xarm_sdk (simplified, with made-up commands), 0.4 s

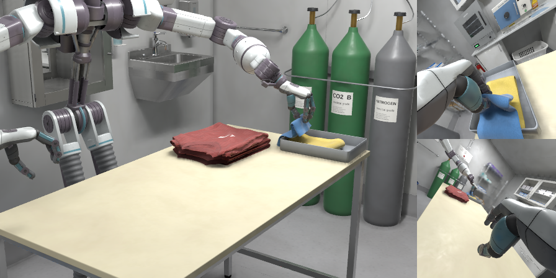R 577 -609 183, 18 46 -87, 30 81 50, 60, tips 21 18 153, 30 98 155, 6 98 155. L 741 535 125, 21 11 -97, -88 -42 -24, 4, tips 15 -39 153, 30 -61 154, 6 -65 156. Base. Camera 2035 -1505 764, -64 71 -29, 74 67 0
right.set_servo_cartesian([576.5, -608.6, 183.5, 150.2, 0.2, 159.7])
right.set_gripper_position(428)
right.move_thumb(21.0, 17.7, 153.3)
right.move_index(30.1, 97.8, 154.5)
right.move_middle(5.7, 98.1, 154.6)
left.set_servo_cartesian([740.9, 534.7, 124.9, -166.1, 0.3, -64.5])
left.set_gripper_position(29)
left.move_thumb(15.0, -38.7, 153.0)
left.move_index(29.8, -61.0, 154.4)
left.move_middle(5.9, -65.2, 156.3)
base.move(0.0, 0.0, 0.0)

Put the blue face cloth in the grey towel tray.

right.set_servo_cartesian([576.5, -608.6, 183.3, 150.2, 0.2, 159.7])
right.set_gripper_position(429)
right.move_thumb(21.2, 18.1, 153.3)
right.move_index(30.0, 98.0, 154.5)
right.move_middle(5.8, 97.5, 154.5)
left.set_servo_cartesian([749.8, 535.0, 105.5, -163.3, 0.2, -64.5])
left.set_gripper_position(3)
left.move_thumb(23.1, -58.5, 147.8)
left.move_index(28.9, -49.4, 150.1)
left.move_middle(6.2, -56.9, 151.7)
base.move(0.0, 0.1, 0.0)
